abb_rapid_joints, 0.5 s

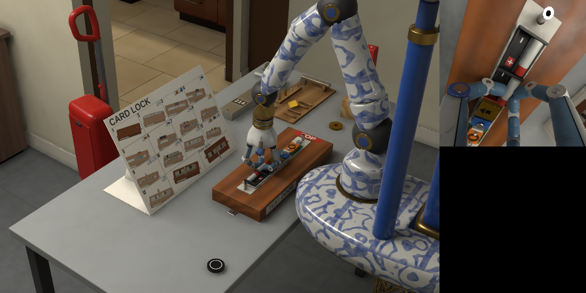R joints 5 19 13 135 -9 26 18, 374 41 60, 0 0 -100, 100 -3 0, 9, tips 0 -19 133, 7 5 133, -6 6 133. Torso joints 580. Base. Camera -417 1313 1151, 49 -66 -56, -80 -60 0
MoveAbsJ [4.6,19.3,13.1,135.4,-9.4,26.3,17.7], vmax, fine, tool0;
g_MoveTo 8.5;
Set_thumb [0.0,-19.1,132.9];
Set_index [7.4,5.4,133.0];
Set_middle [-6.4,5.6,133.1];
Set_torso [580.0];
Set_base [0.0,0.0,0.0];

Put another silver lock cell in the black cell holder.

MoveAbsJ [4.6,19.2,13.1,135.4,-9.4,26.2,17.8], vmax, fine, tool0;
g_MoveTo 24.9;
Set_thumb [0.0,-21.1,132.8];
Set_index [18.6,10.8,132.6];
Set_middle [-18.6,10.9,132.7];
